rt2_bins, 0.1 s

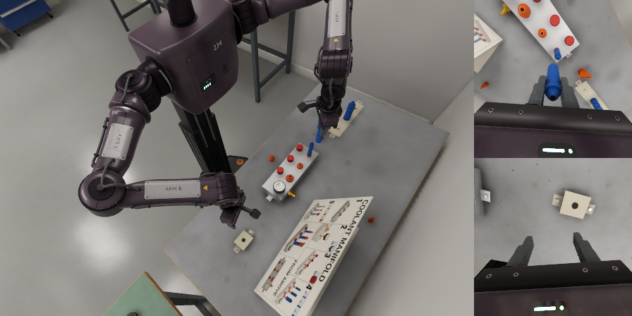R 405 -248 972, 0 0 -100, 34 -94 0, 68. L 465 178 1103, 0 1 -100, -71 70 1, 24. Base. Camera 670 -380 1848, -42 31 -85, 73 67 -12

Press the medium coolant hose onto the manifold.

0 128 128 128 128 128 128 98 124 112 119 128 128 128 228 128 128 128
